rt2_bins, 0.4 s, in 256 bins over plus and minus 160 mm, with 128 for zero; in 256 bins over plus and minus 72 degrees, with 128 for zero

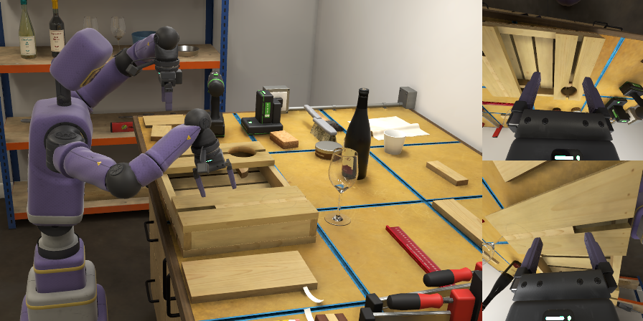R 414 -315 150, 28 -9 -96, -94 16 -29, 68. L 328 -16 284, 0 0 -100, 0 100 0, 68. Camera 113 -1642 803, 24 89 -39, 97 -24 4

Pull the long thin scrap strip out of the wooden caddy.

0 142 140 138 116 126 141 0 128 128 128 128 128 128 0
